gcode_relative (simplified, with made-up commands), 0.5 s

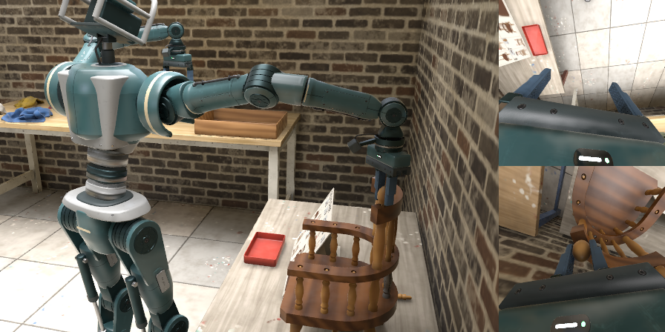R 153 -807 527, -1 -1 -100, 59 81 -1, 29. L 500 165 667, 0 0 -100, 0 100 0, 110. Base. Camera -906 -1137 965, 78 53 -32, 56 -83 0

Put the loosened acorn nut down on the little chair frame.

T1 G91 G1 X0.0 Y0.0 Z0.0 A0.3 B0.0 C55.9 S0.0
